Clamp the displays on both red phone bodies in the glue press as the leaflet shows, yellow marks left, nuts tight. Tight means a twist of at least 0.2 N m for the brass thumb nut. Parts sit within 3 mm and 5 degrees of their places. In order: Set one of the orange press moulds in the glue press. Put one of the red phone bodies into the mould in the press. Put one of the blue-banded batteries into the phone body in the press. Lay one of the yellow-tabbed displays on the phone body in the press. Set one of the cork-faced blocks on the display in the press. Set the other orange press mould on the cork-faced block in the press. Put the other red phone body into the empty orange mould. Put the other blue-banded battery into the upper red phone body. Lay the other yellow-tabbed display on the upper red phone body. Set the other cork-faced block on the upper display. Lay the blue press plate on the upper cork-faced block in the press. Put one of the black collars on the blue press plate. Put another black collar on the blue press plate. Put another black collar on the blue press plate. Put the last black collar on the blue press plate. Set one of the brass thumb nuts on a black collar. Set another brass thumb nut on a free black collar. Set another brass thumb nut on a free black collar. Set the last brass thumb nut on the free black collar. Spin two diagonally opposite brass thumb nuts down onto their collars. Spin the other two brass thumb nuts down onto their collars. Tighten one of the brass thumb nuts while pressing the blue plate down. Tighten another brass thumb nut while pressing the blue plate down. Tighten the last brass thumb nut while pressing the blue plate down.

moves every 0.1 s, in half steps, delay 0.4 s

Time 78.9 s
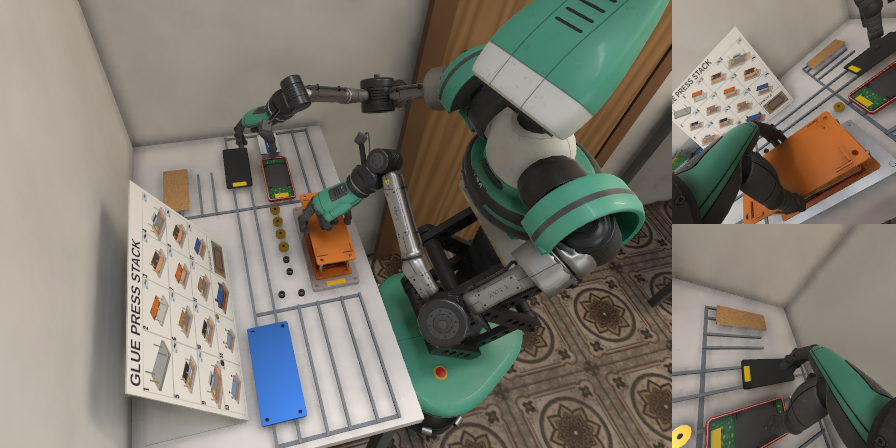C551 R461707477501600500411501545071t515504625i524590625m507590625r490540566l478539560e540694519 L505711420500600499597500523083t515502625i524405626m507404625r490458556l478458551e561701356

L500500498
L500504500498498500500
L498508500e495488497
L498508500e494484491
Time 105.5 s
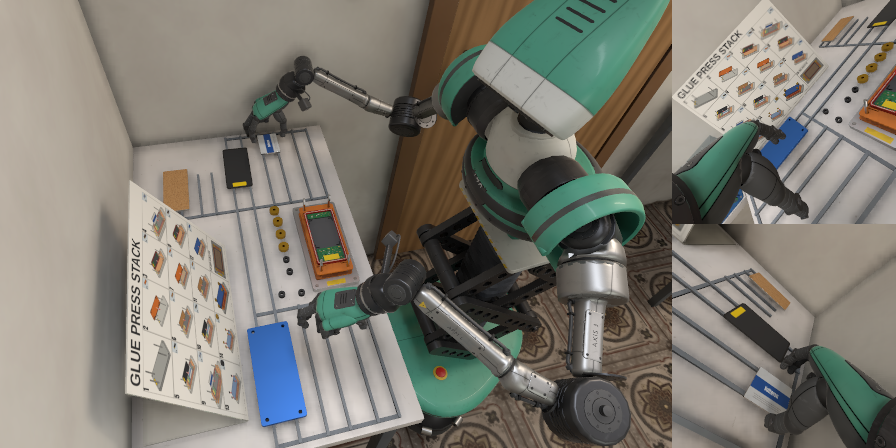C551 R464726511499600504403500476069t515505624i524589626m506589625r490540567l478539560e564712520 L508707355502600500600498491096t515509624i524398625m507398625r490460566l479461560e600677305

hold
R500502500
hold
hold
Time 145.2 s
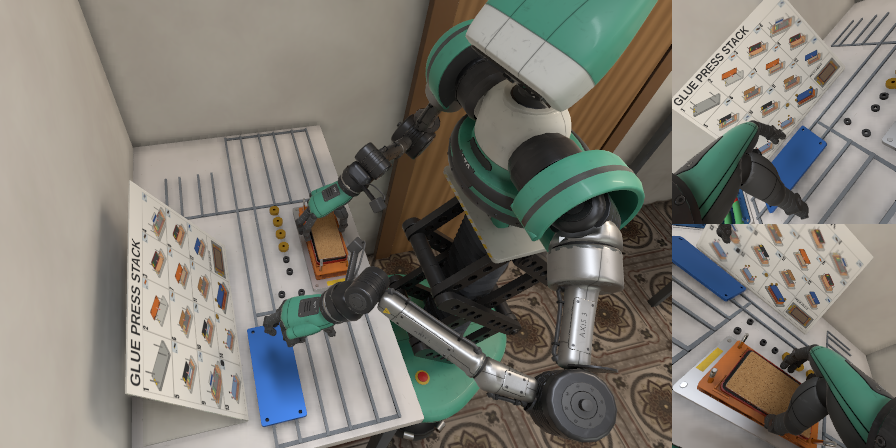C551 R504723423502600499403501476071t514504624i524589625m507591625r490541563l478540558e565710496 L493707351502600500600498491096t515509624i524398625m507398625r490460566l479461560e589665304

R502500500500500502500
hold
hold
Rt501502500i500498500m500497500
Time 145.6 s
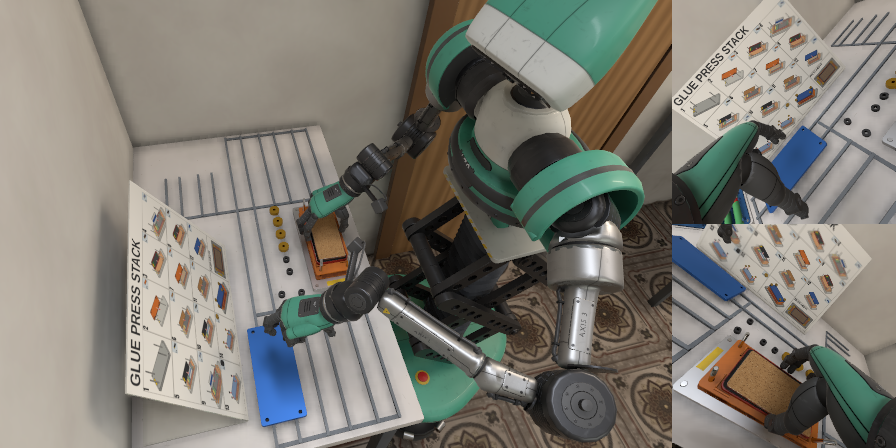C551 R505723423500600500403500476070t514504624i524589625m507590625r490541565l479540559e566710497 L493707351502600500600498491096t515509624i524398625m507398625r490460566l479461560e589665304

Rt501504500i500495500m500495500
Rt500505500m500495500
Rt500505500i500495500m499500500
Rt500502500i500499500m500499500
Rt500506500i500497500m500496499r500500499l501500499
Rt501510500i500495500m500493499r500500497l501500497
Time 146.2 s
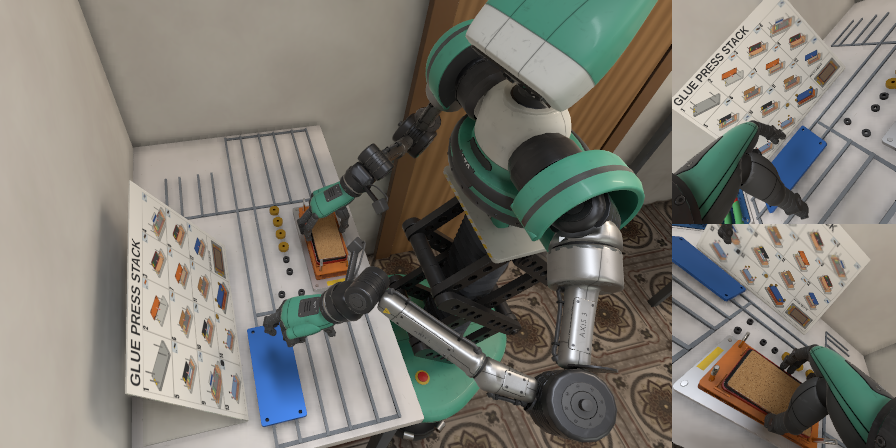C551 R505723423499600500403499476067t515506624i524588625m507588625r490540566l478539559e566710497 L493707351502600500600498491096t515509624i524398625m507398625r490460566l479461560e589665304

Rt501511499i500494500
Rt501511500i499492500m500494500r500500497
Rt500511499m500493499r500500497l501501497
hold
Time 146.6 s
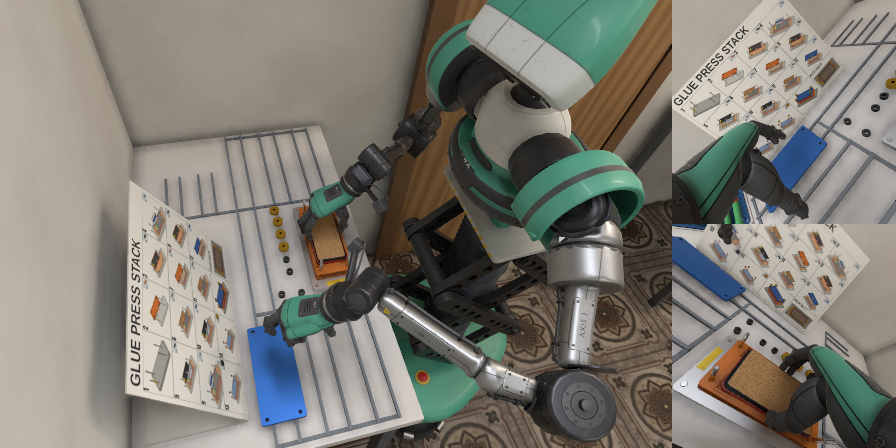C551 R505723423499600500403499476061t515509624i524586625m506586625r490540565l479539559e566710497 L493707351502600500600498491096t515509624i524398625m507398625r490460566l479461560e589665304

Rr500500497
Rt501511499r500501497l500500498
Rt501508500i500495500m500495500r500500498
Rt500503500i500498500m500498500r500500501l501500500
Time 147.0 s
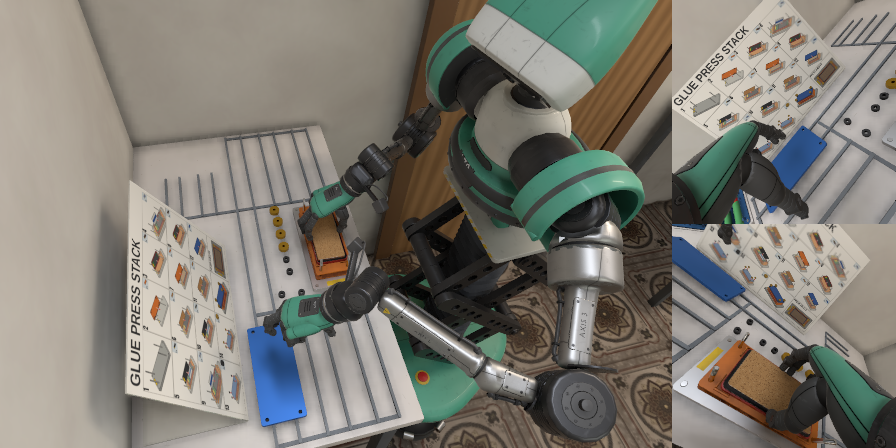C551 R505723423499600500403499476059t515510625i523585626m506585625r490540561l479540555e566710497 L493707351502600500600498491096t515509624i524398625m507398625r490460566l479461560e589665304

R500498502t500499500i500501500m500501500l500500501
Rt500499500i500502500m500502500
Rt500498500i500502500m500502500l500500501
Rt500498500i500503500m500503500
Rt500494500i500505500m500505500r500500501l501500501
Rt500495500i500504500m500504500r500500502l500500502
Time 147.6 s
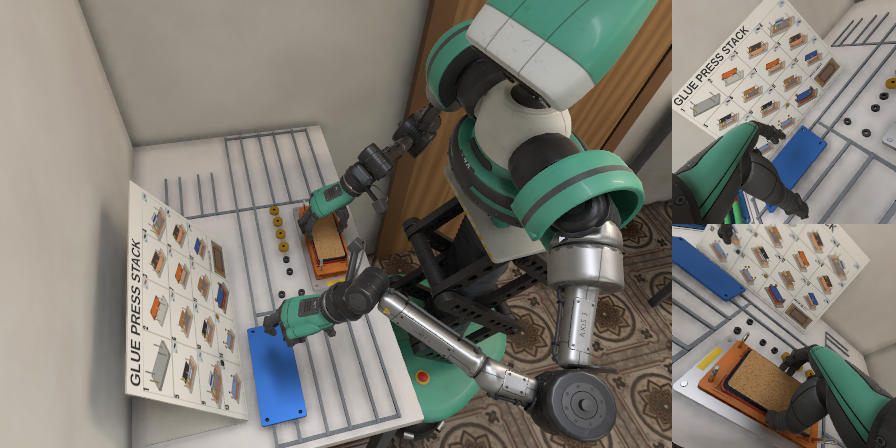C551 R505723423499600500403499476061t515509624i524585626m506585625r490540560l479540554e566710497 L493707351502600500600498491096t515509624i524398625m507398625r490460566l479461560e589665304

Ri500502500l500499503
R500496500r500500502 L500502500t500502499i500498499m500497500
R502482500r500500502l500499502 L493510495500494500500
R500466502r500500502l500500502 L482520486500488500500m500498500
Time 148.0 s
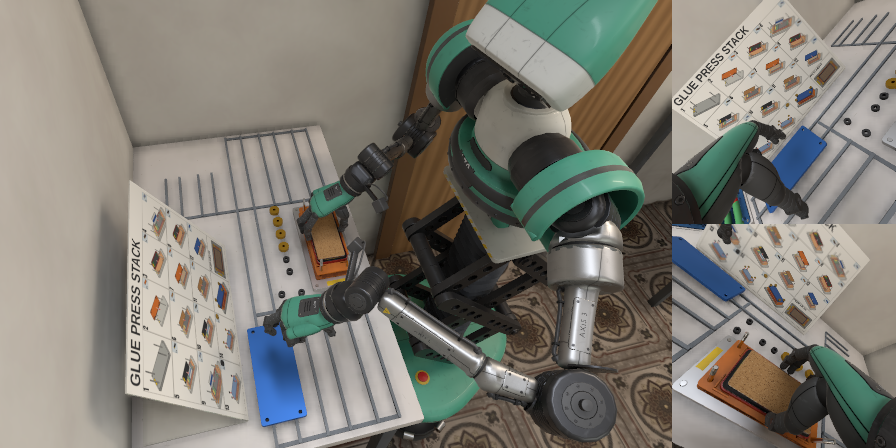C551 R505723423499600500403499476070t515505624i524590626m506590625r490540561l479540555e566710497 L493707351502600500600498491096t515509624i524398625m507398625r490460566l479461560e589665304

R493446513r500500502 L468538475500478502500
R484438529r500500502 L458552467500472502500
R472454558500498498500 L454560464500470502500
R461480582500496498500e497484555 L456558467499470504500
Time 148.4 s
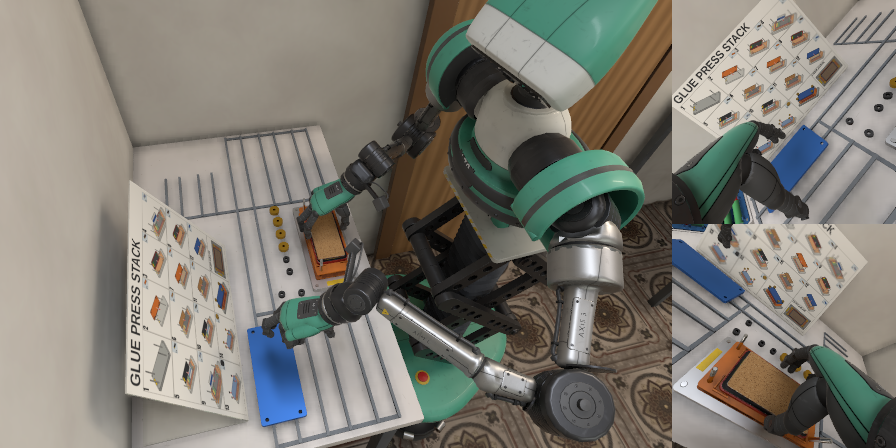C551 R505720423499600500403499476073t515503624i524591626m507591625r490540564l479539558e565710497 L492708351502600500600498494096t515510623i524397625m507395626r490460566l479461560e588666304

R457492593500496498500 L470546478499478504500
R457494595500496500500 L485530491498488502500
R457494593500496500500 L496512497498494502500
R457496591502496500500
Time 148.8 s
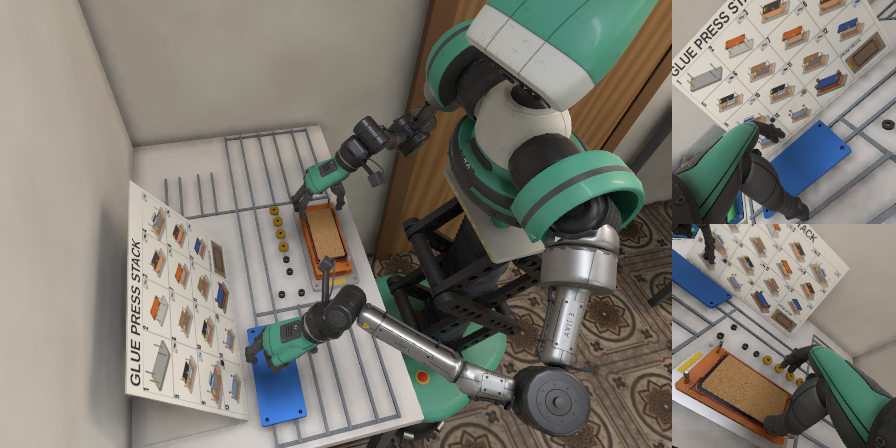C551 R500710432500600500403500475073t515503624i524591626m507591625r490540566l478539559e561709497 L483720344501600501599499514096t515511623i524396625m507395626r490460566l479461560e584671308

R455496591502496498500
R455496591500496498500 L500500498500500500500
R458496588
R464496580500498500500 L500500500
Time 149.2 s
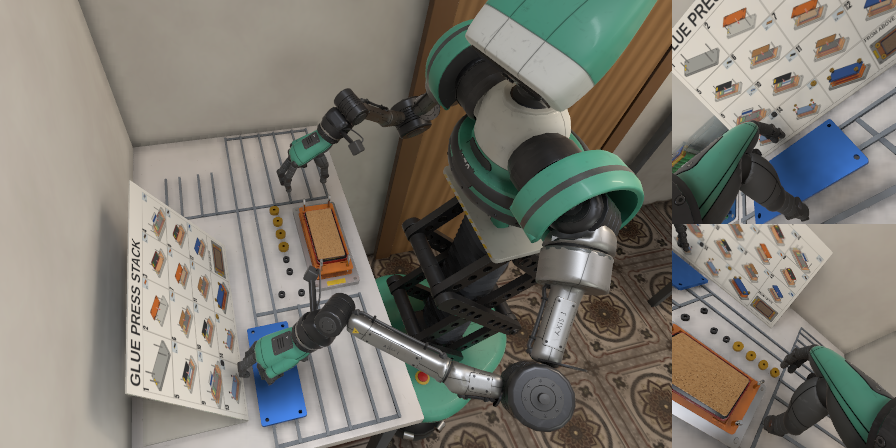C551 R491709452501600499404500472073t515503624i524591626m507591625r490540566l478539559e564705510 L480725342499600500597501523096t515511623i524396625m507395626r490460566l479461560e582675311

R471496562
R482498541502498500500
R490498520
hold
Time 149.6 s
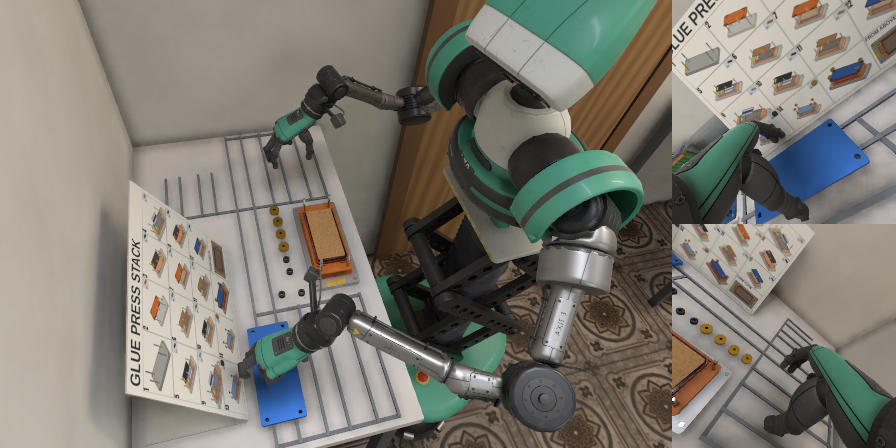C551 R482708471502600499405501470073t515503624i524591626m507591625r490540566l478539559e566701518 L480725342499600500597501523096t515511623i524396625m507395626r490460566l479461560e582675311

hold
hold
hold
hold
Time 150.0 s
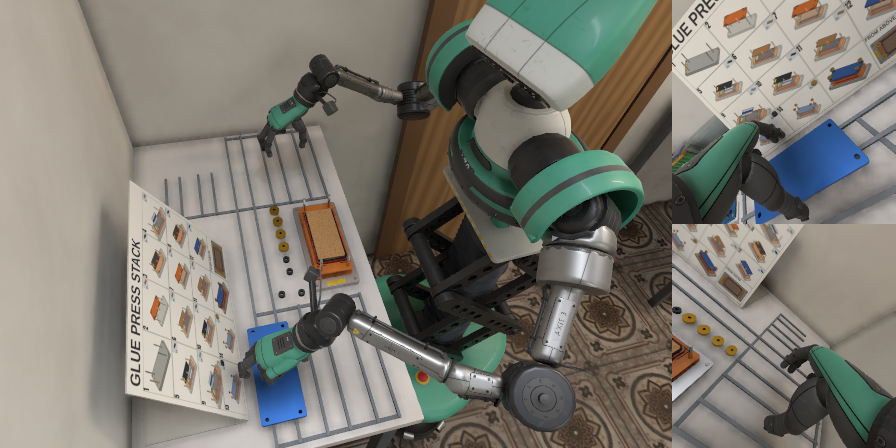C551 R479707479502600500405501468073t515503624i524591626m507591625r490540566l478539559e566699521 L480725342499600500597501523096t515511623i524396625m507395626r490460566l479461560e582675311

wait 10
L500512500
L500522500
L502526500
L502524500
L502522500
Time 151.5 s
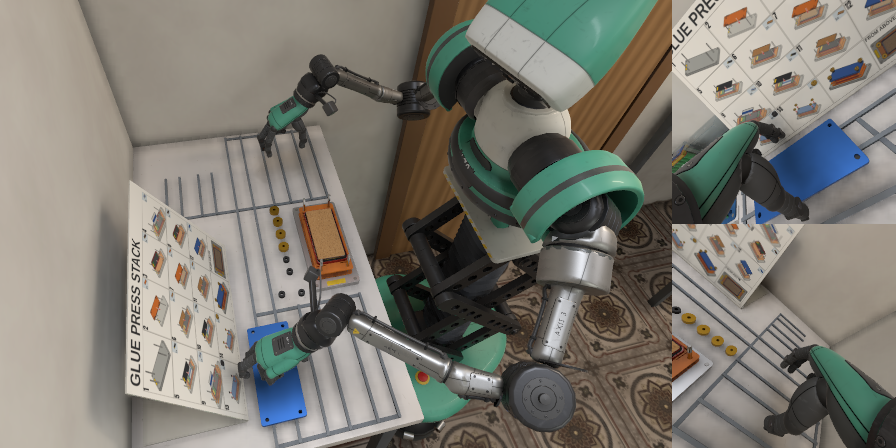C551 R479707479502600500405501469073t515503624i524591626m507591625r490540566l478539559e566699521 L480725342499600500597501523096t515511623i524396625m507395626r490460566l479461560e582675311

L500518502
hold
hold
L500500498
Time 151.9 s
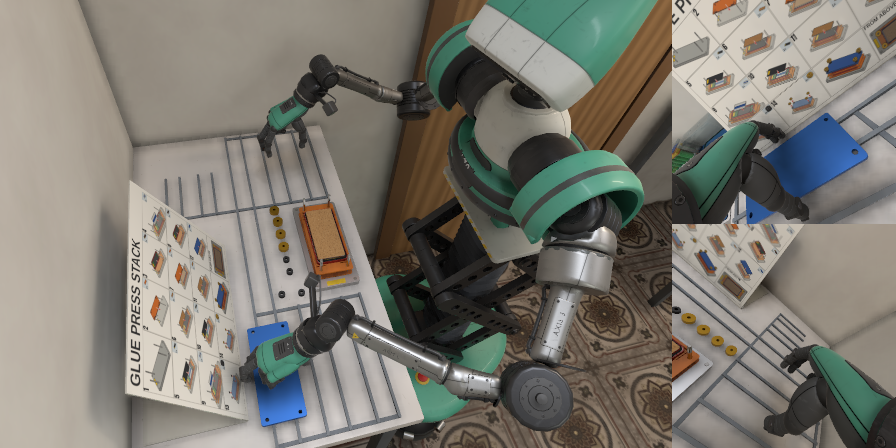C551 R479707479502600500405501469073t515503624i524591626m507591625r490540566l478539559e566699521 L480731342499600500597501523096t515511623i524396625m507395626r490460566l479461560e582677311

hold
Lt500493501i499504501m500502500
Lt500490501i499508501m500507500
Lm500511500
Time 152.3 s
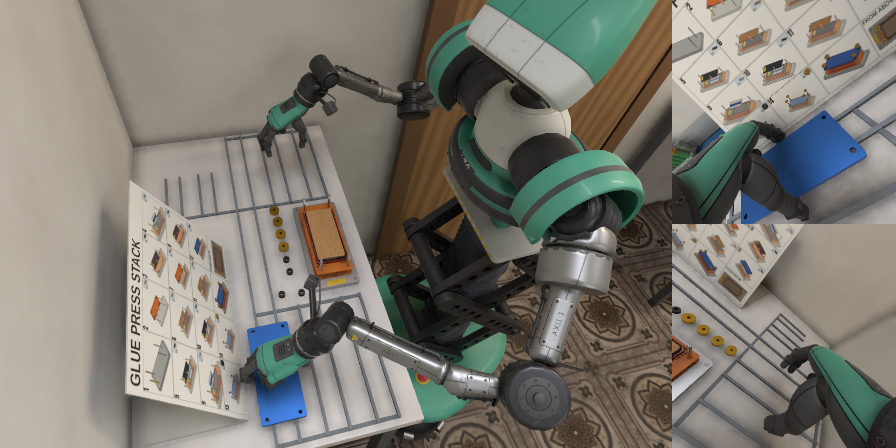C551 R479707479502600500405501469073t515503624i524591626m507591625r490540566l478539559e566699521 L480732342499600500597501523096t515511623i524396625m507395626r490460566l479461560e582677312

Li500505500m500504500
Li500499500
Lt500489501i500504501m500503500l500500499
Lt500480501i500509502m500509500r500500497l500500497
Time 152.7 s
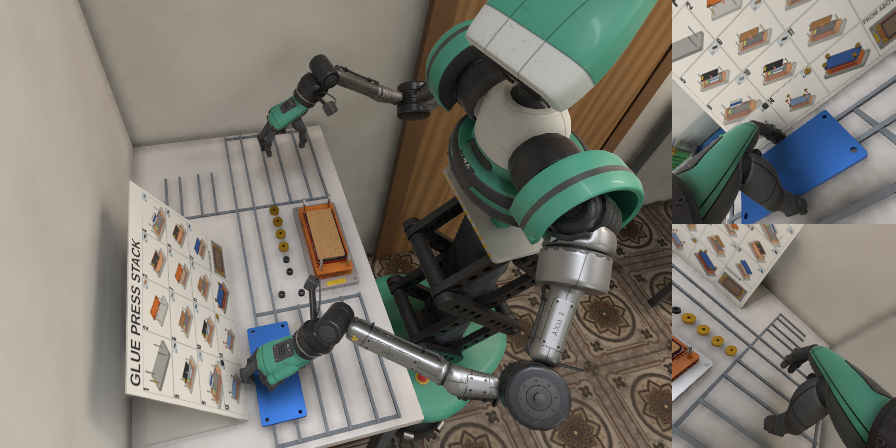C551 R479707479502600500405501469073t515503624i524591626m507591625r490540566l478539559e566699521 L480733342499600500597501523092t515505624i523400625m507397625r490460566l479461560e582677312

Lt501474501i499514502m499512500l501500497
Lt501476500r500500497
Lt501477500r500500497l501499497
Lt501475499i500514501m500513499
Lr500500497
Lr500499497l500500498
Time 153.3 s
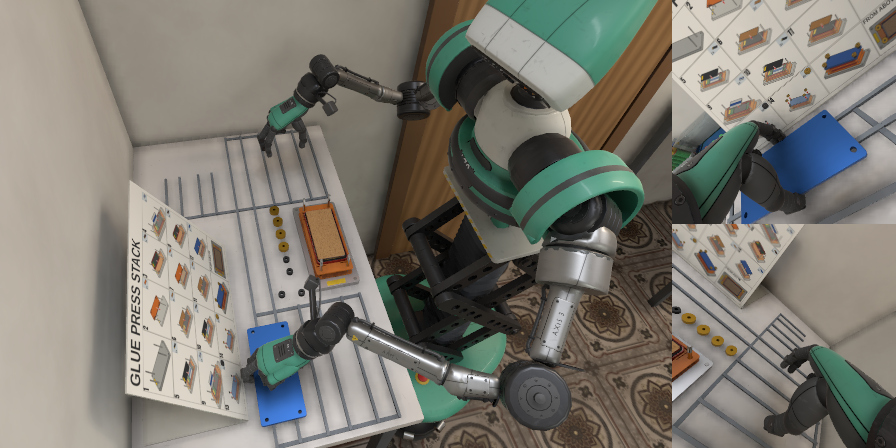C551 R479707479502600500405501469073t515503624i524591626m507591625r490540566l478539559e566699521 L480733342499600500597501523083t515500624i524402626m507402625r490460563l479461557e582677312

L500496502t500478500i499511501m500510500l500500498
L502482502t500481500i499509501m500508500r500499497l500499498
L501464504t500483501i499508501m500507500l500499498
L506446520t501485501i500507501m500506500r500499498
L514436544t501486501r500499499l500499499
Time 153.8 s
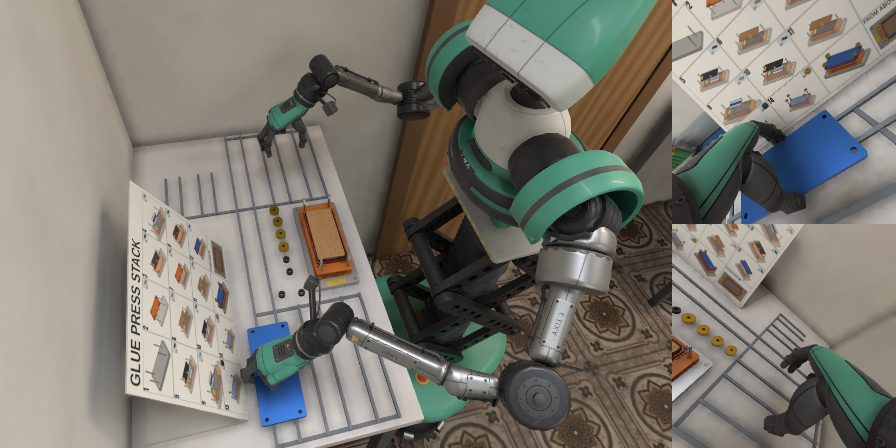C551 R479707479502600500405501469073t515503624i524591626m507591625r490540566l478539559e566699521 L480733342499600500597501523082t515501624i524403625m506403625r490460560l479460554e582677312

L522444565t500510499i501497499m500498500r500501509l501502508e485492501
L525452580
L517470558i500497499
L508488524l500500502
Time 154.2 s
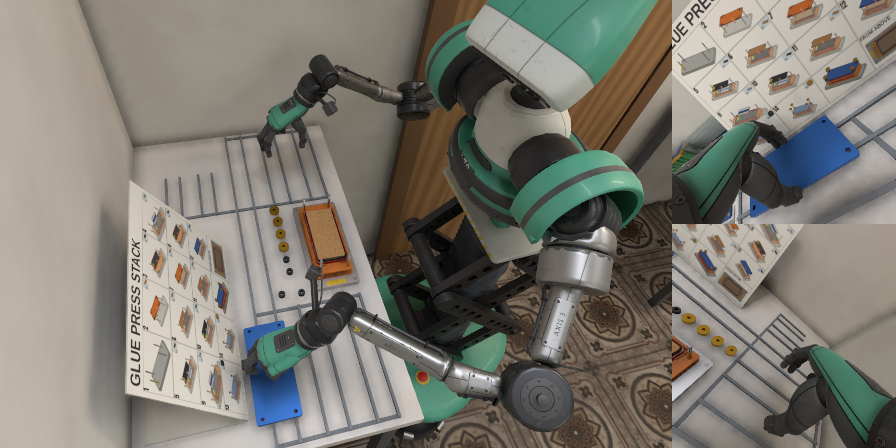C551 R479707478502600500405501469073t515503624i524591626m507591625r490540566l478539559e566699521 L481725345499600500597501523064t516488625i523410626m506409625r490459557l478459552e582676311

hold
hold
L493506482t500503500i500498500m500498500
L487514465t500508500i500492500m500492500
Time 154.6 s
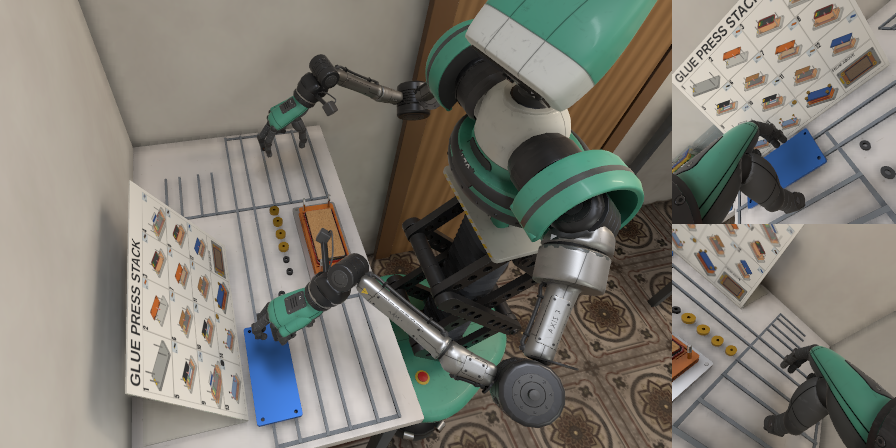C551 R479707479502600500405501469073t515503624i524591626m507591625r490540566l478539559e566699521 L485716357499600499597501523078t515499624i524406625m507406625r490460565l479461559e579676312

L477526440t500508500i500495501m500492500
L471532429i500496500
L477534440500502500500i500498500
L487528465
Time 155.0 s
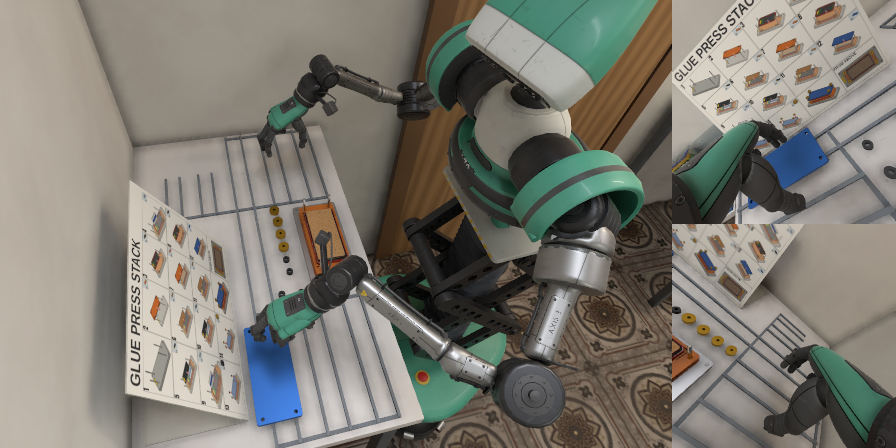C551 R479707479502600500405501469073t515503624i524591626m507591625r490540566l478539559e566699521 L485716356499600500597501523080t515501624i523406625m507406625r490460566l479461559e579676312

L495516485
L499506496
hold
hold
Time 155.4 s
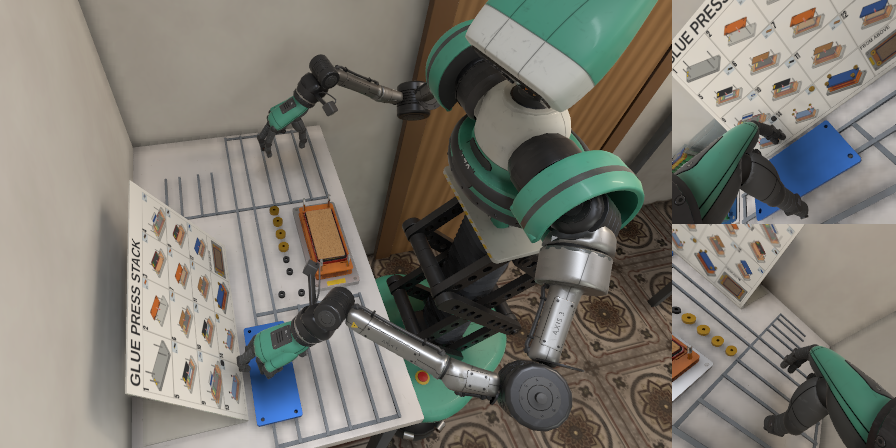C551 R479707479502600500405501469073t515503624i524591626m507591625r490540566l478539559e566699521 L480723344500600500598500522095t515509624i524399626m507398625r490460566l479461559e581675311

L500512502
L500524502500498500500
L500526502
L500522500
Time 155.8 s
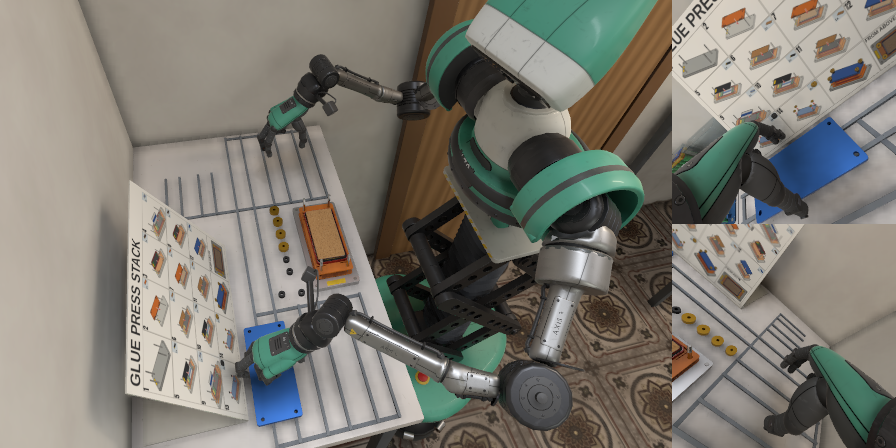C551 R479707479502600500405501469073t515503624i524591626m507591625r490540566l478539559e566699521 L479725342500600500598500522096t515509624i524398625m507398625r490460566l479461559e581675311

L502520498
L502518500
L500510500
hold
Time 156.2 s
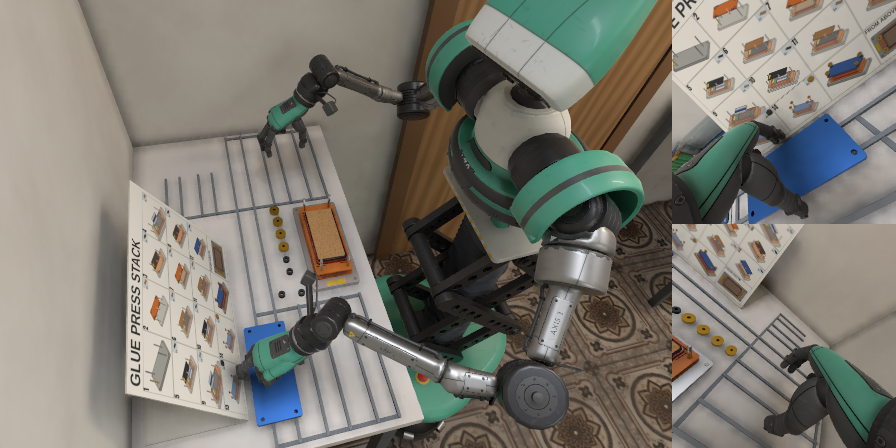C551 R479707479502600500405501469073t515503624i524591626m507591625r490540566l478539559e566699521 L479730342500600500597500522096t515509624i524398625m507398625r490460566l479461559e581677312

hold
L500498500t500497500i500503500m500503500
L498498500t500494500i500505500m500505500
L496498499i500501500m500505500
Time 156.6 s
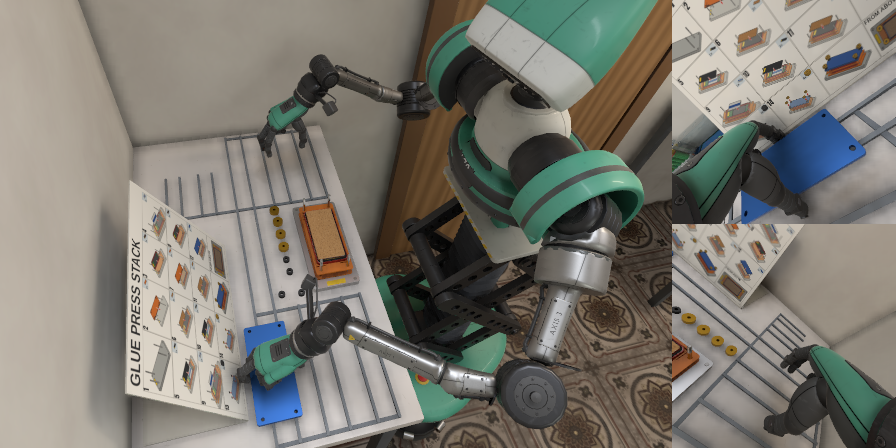C551 R479707479502600500405501469073t515503624i524591626m507591625r490540566l478539559e566699521 L479733342500600500597501522096t515509624i524397625m507398625r490460566l479461559e581678313

Lt500495500i500498500m500505500
Li500502500m500501500
Lt500485502i500510502m500507501r500500498l500499499
Lt501472501i499516502m500513500r500500497l501500497
Lt501466499i499516501m499517499
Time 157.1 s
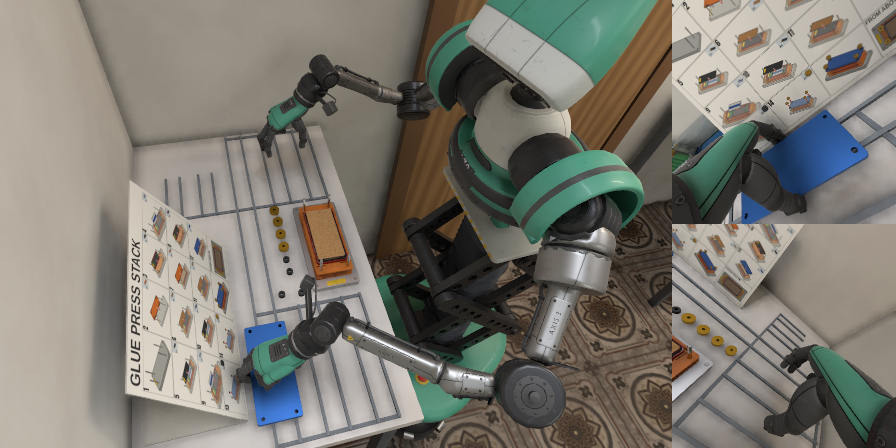C551 R479707479502600500405501469073t515503624i524591626m507591625r490540566l478539559e566699521 L478733342500600500597500522088t515503624i524400625m507402625r490460566l479461559e581678313

Li499516501r500500497l501500497
Li499516501m499517499r500500497
L500496500m500517499l500500498
L500482502t501468499r500500497l500500498
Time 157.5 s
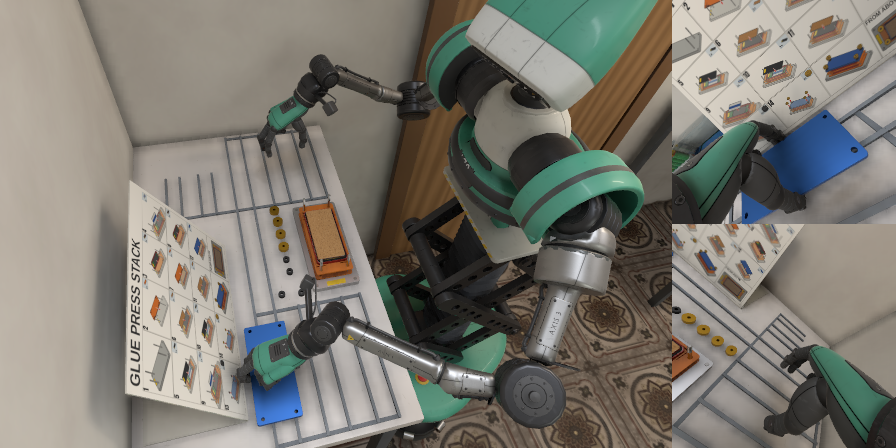C551 R479707479502600500405501469073t515503624i524591626m507591625r490540566l478539559e566699521 L478733342500600500597500522083t515501625i524403626m507403626r490460564l479461558e581678313

L501464506
L508446524r500499497l500499498
L515436546e493486495
L523438568e488490500
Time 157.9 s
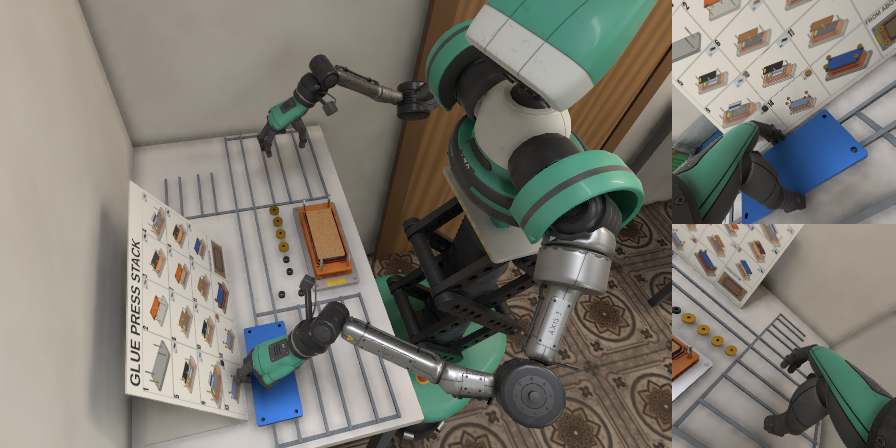C551 R479707479502600500405501469073t515503624i524591626m507591625r490540566l478539559e566699521 L478732342500600500597500522082t515500625i523403626m506403625r490460561l479461555e581678313

L528446583t501467498r499499499l500499498e482500509
L531454592e474508517
L530456596e467512522
L532462596r500499499l500499499e464514528
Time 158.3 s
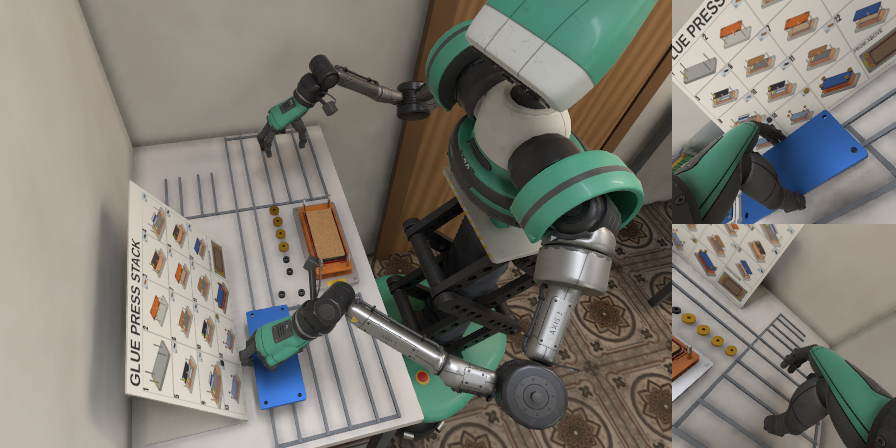C551 R479707478502600500405501469073t515503624i524591626m507591625r490540566l478539559e566699521 L480721348499600500597501523082t515500625i523403626m506403625r490459558l479460553e580676312

L534472598e462518535
L534482598t501468499r500499499e459520543
L533492600e458522549
L533498600t502470499i499515501m500516499e459524555
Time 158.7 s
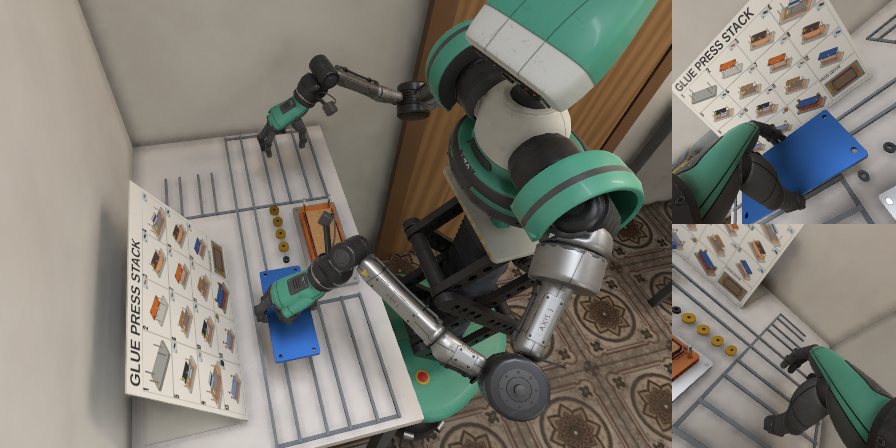C551 R479707479502600500405502469073t515503624i524591626m507591625r490540566l478539559e566699521 L487712368499600500597501523082t515500625i523403626m506403625r490458557l478459551e575677315

L535498603t502468499i499516501r500499500e459522561
L535498601e459522565
L533496600e460518570
L532498596e463516572
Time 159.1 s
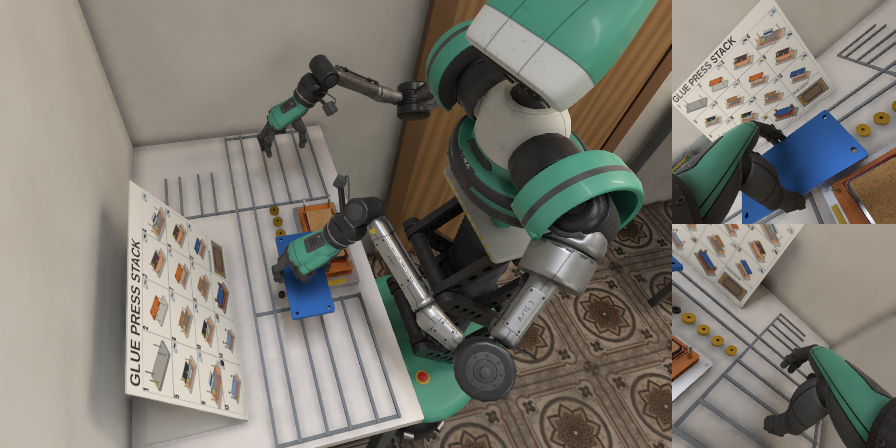C551 R479707479502600500405502469073t515503624i524591626m507591625r490540566l478539559e566699521 L494709388499600499597501523082t515500625i523403626m506403625r490458556l478458550e567681324

L532498588e470512569
L524506564e484510552
L513510539e494508529
L507508516e498504512
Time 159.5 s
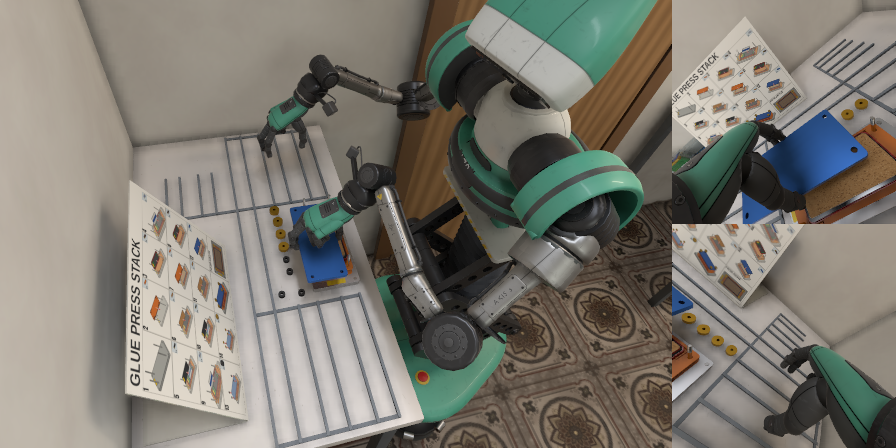C551 R479707479502600500405502469073t515503624i524591626m507591625r490540566l478539559e566699521 L501710410499600499597501523082t515501625i523404626m507403625r490457556l478458550e558686338

hold
L500496500
hold
hold
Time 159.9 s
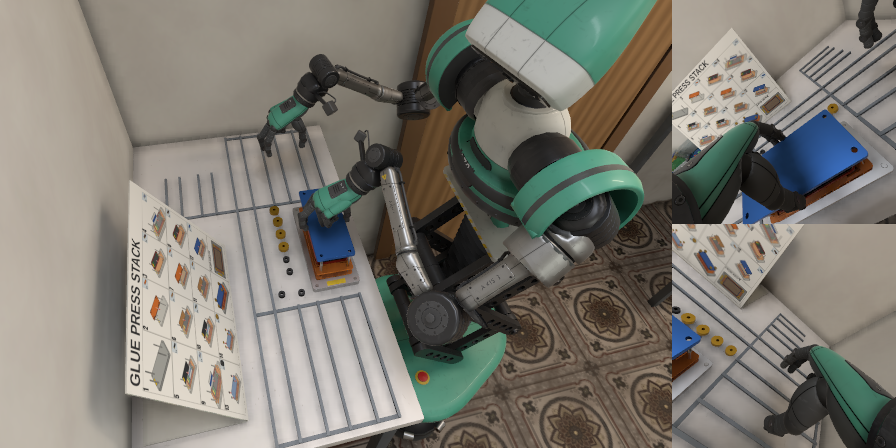C551 R479707479502600500405501469073t515503624i524591626m507591625r490540566l478539559e566699521 L505711422499600499597501523082t515501625i523404626m507403625r490457556l478458550e554688349

L500502498
L498506498498498500500
L498508498
L500508500
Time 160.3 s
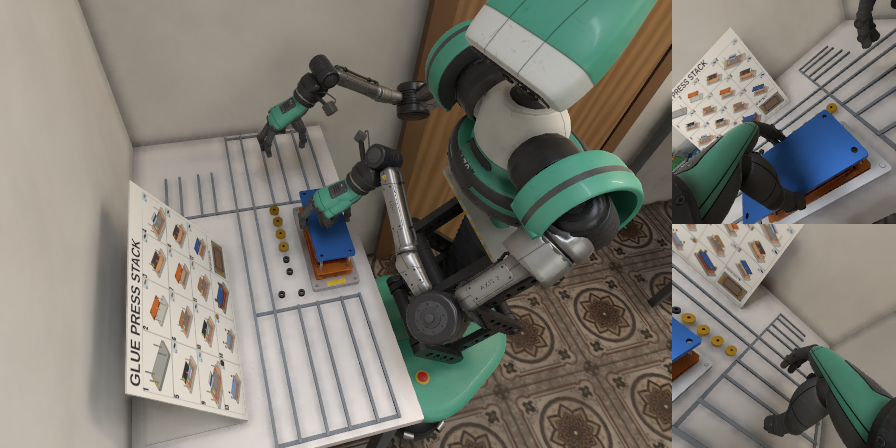C551 R479707479502600500405501469073t515503624i524591626m507591625r490540566l478539559e566699521 L505712422499600500597501523082t515501625i523404626m507403625r490457556l478458550e554688349

L500510500
L500508500
L500508500
L500510500
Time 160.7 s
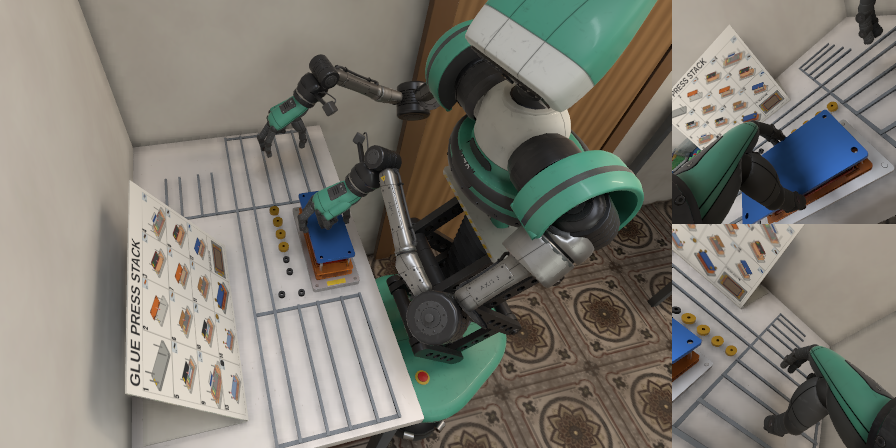C551 R479707479502600500405501469073t515503624i524591626m507591625r490540566l478539559e566699521 L505713422500600499597501524082t515501625i523404626m507403625r490457556l478458550e554689350

L502510500
L502508500t501469499i499515501
L500508500
L500508500
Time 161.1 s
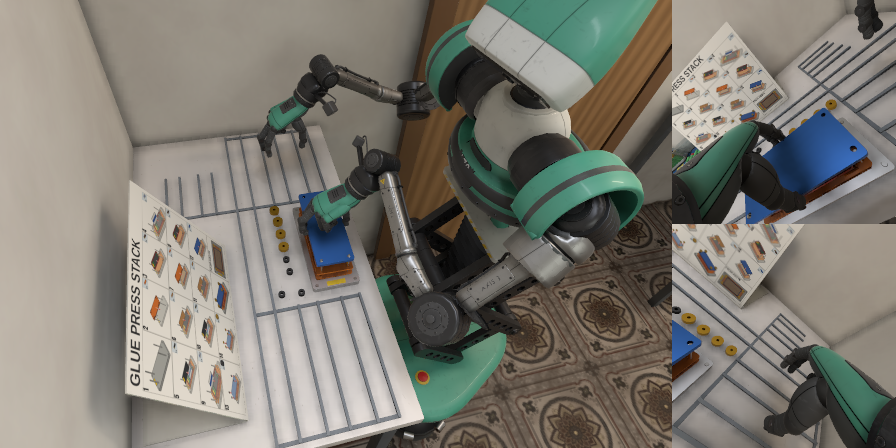C551 R479707479502600500405501469073t515503624i524591626m507591625r490540566l478539559e566699521 L505716422500600499597501523082t515501625i523404626m507404625r490457556l478458550e555689349

L500508500
L500508498
L500508498
L500508500
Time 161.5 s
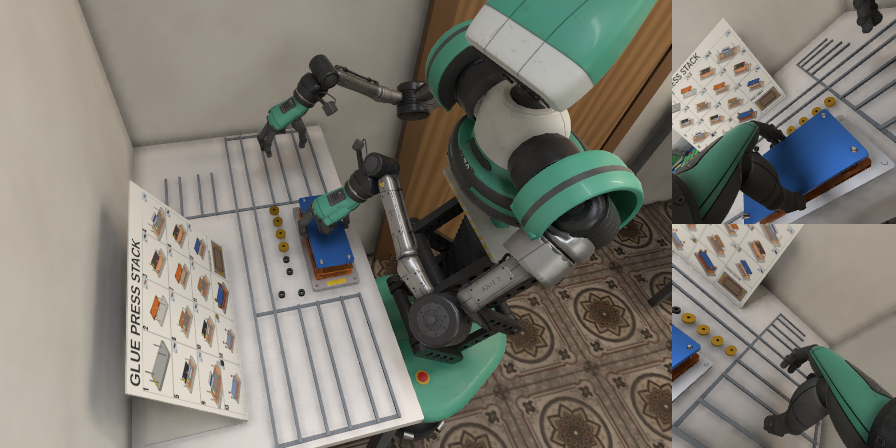C551 R479707479502600500405501469073t515503624i524591626m507591625r490540566l478539559e566699521 L505718422500600499597501523082t515501625i523404626m507404625r490457556l478458550e556690349

Lt501470499i499514501m499515499
hold
Lt501471499m499514499
hold
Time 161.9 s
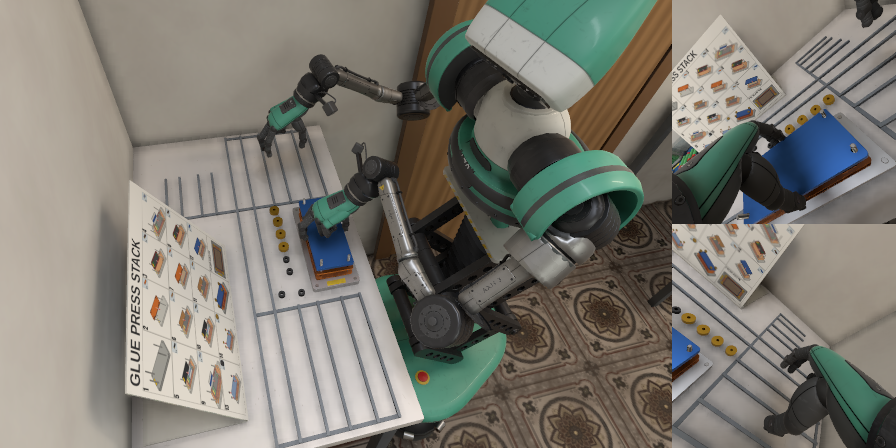C551 R479707479502600500405501469073t515503624i524591626m507591625r490540566l478539559e566699521 L505721422500600499597501523082t515501625i523404626m507404625r490457556l478458550e557691349

L500500498t501478501i500510502m500511500
Lt500493501i500503501m500504500
Lt500501500i500499500m500499500
L502498500t500501500i500499500m500499500
Lt500501500i500498500m500498500
Lt500501500i500498500m500498500
